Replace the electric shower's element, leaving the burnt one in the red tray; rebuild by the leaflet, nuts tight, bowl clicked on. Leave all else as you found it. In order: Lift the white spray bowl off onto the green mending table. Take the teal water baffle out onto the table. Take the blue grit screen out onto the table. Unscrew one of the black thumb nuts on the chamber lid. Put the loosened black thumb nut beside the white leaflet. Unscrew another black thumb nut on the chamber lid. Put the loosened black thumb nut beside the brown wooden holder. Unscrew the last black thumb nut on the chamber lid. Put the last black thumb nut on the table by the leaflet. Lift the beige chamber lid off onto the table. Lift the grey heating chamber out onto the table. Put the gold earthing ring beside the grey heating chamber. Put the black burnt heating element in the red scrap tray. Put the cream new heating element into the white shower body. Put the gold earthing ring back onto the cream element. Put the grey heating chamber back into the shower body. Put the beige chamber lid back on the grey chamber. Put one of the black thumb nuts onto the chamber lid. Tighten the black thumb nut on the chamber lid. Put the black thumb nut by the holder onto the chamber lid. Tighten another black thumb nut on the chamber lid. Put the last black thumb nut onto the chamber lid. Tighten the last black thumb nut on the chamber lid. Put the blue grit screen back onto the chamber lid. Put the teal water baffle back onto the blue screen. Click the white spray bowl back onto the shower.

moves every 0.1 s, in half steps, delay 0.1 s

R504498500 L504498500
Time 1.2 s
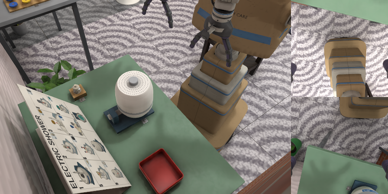C553 R513644462500600500577500436126t500426646i500574647e509567518 L558636399500600500423500564126t500575646i500426647e615571415

R504492500e489506493 L504492500e502494502
R504476500e474508485 L504478500e510472503
R504460500e466500480 L504460502e513454506
R502450500e480480483 L506450501e511448507
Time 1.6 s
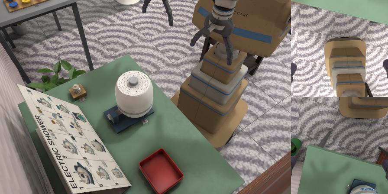C553 R513639462500600500577500436126t500426646i500574647e504568517 L558632399500600500423500564126t500575646i500426647e617565417

R504446502e497464492 L504444500e509448509
R504448500e505456495 L504448500500500502500e507452507
R504454500e505458495 L504456500e504456502
R502466498e499464496 L502466498e502460498
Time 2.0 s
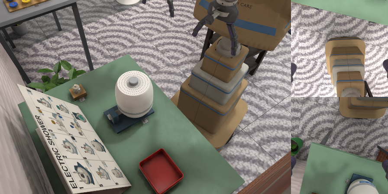C553 R513629463500600500577500436126t500426646i500574647e504559516 L558621399500600500423500564126t500575646i500426647e619554419

R502482498e495476495 L502482498e502470496
hold
hold
hold
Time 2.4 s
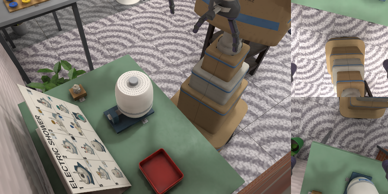C553 R513627462500600500577500436126t500426646i500574647e503556515 L558620399500600500423500564126t500575646i500426647e620550418

hold
R519500490t500503500i500497500e509494489 L519506494500462500500t500497500i500504500
R539504479t500512500i500488500e521484478 L534516486500422500500t500488500i500512500
R559506465500500502500t500512500e534476468 L543522481502400500500t500488500i500512500
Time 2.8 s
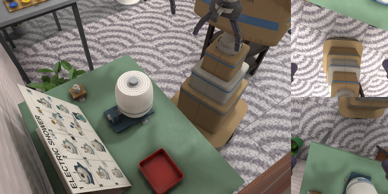C553 R515627461500600500577500436126t500428646i500571647e504555515 L560621398500600500413500549126t500572646i500429647e621550417

R572510457t500510499i500490499e540478457 L545524479502394500500t500490500i500511500
R578514453t500507500i500490500e535490446 L545524481500392498500t500493500i500511500
R583514450t500505500i500489500e532500436 L545524481498392498500t500495500i500511500
R587514446t500505500i500488500e537504428 L545524481498390498500t500495500i500511500
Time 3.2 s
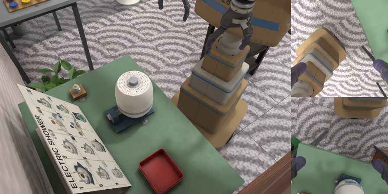C553 R530630451499600501577501436099t500442646i500557647e512551506 L569626394500600500404500472097t500558646i500444647e626551406

R587514446t500506500i500489500e541508429 L545524481500392498500t500494500i500511500
R587516448t500507500i500489500e547510431 L545524481500392500500t500493500i500511500e530512457
R587516448t500508500i500488500e553512432 L545526481500390500500t500492500i500511500e533512464
R583514452t500508500i500488500e556514439 L542524483500390500500t500492500i500512500e532510470
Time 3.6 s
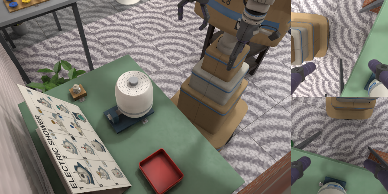C553 R548634440499600501577501436077t500449646i500543647e522552491 L578632389500600500453500412077t500551646i500457647e633554394

R576514455t500508500i500495500e557516447 L542524483500390498500t500492500i500511500e530514468
R559510465t500508500i500496500 L543522481500392498500t500492500i500505500e530512471
R541506475t500508500 L540524483500392500500t500492500i500504500e532512472
R522502489t500503500i500493499 L538522485500398500500t500489500e530518471
